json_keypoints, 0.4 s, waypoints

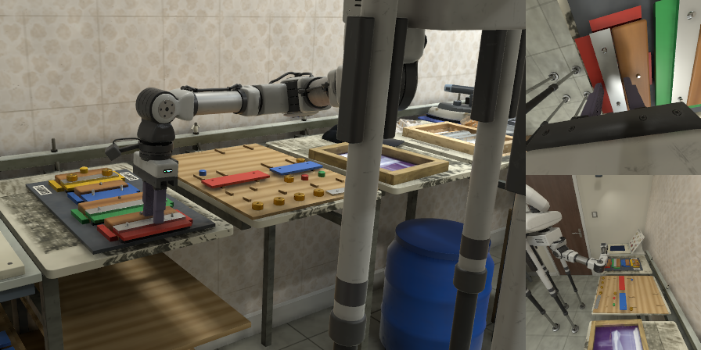R 574 276 47, 1 6 -100, 100 0 1, 37. Base. Camera -467 753 478, 78 -56 -29, -58 -82 3
{"arm": {"points": [572.7, 269.1, 166.6, 545.9, 276.1, 46.5, 602.6, 276.3, 47.2]}, "base": [0.0, 0.0, 0.000]}

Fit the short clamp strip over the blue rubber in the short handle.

{"arm": {"points": [573.8, 251.5, 200.8, 543.8, 258.2, 80.6, 606.5, 258.1, 81.3]}}
